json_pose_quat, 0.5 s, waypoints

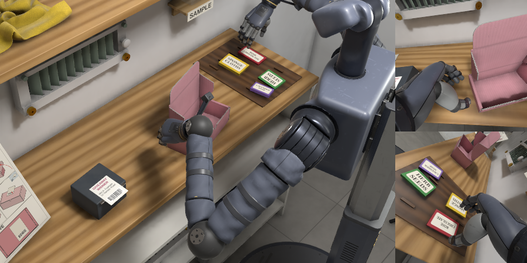R 507 -496 955, 14 -2 -99, 16 99 0, 77, tips 15 1 124, 21 92 126, 4 93 125, -12 93 122, -28 94 107. L 469 112 976, 3 -47 -88, -99 -12 3, 47, tips 15 -16 124, 21 -78 125, 4 -78 125, -13 -78 122, -27 -80 109. Base. Camera -165 1223 2268, 33 -63 -70, -87 -50 5
{"right": {"position": [0.507, -0.496, 0.955], "rotation": [0.073, 0.080, 0.994, -0.004], "gripper": 0.077, "thumb": [0.015, 0.001, 0.124], "index": [0.021, 0.092, 0.126], "middle": [0.004, 0.093, 0.125], "ring": [-0.012, 0.093, 0.122], "little": [-0.028, 0.094, 0.107]}, "left": {"position": [0.469, 0.112, 0.976], "rotation": [0.171, 0.728, -0.642, 0.170], "gripper": 0.047, "thumb": [0.015, -0.016, 0.124], "index": [0.021, -0.078, 0.125], "middle": [0.004, -0.078, 0.125], "ring": [-0.013, -0.078, 0.122], "little": [-0.027, -0.080, 0.109]}, "base": [0.000, 0.000, 0.000]}

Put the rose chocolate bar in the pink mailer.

{"right": {"position": [0.505, -0.499, 0.880], "rotation": [0.076, 0.080, 0.994, -0.007], "thumb": [0.015, 0.000, 0.124], "middle": [0.004, 0.092, 0.126], "ring": [-0.012, 0.092, 0.122], "little": [-0.028, 0.094, 0.108]}, "left": {"middle": [0.004, -0.077, 0.125]}}
